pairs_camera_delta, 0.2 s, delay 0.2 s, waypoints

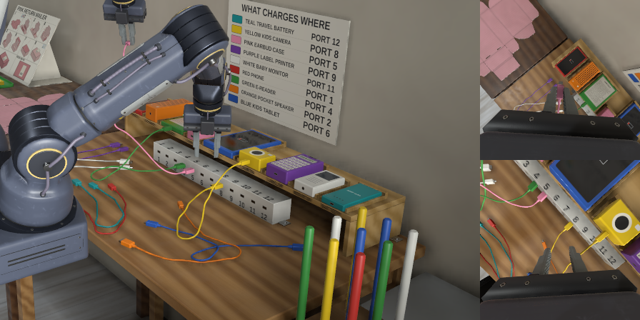R -82 -21 1582, -6 81 58, 100 3 6, 36. L -321 -346 1861, -2 73 68, 99 8 -6, 13. Base. Camera 696, 5 -93 -35

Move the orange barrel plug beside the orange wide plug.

R: position x=-51 y=+20 z=-3 rotation rx=+1.6 ry=-31.7 rz=-11.5 | L: position x=+0 y=+1 z=+1 rotation rx=+0.1 ry=+0.0 rz=-0.1 grip=-13 | base forward=+0 left=+0 turn_left=+0.0
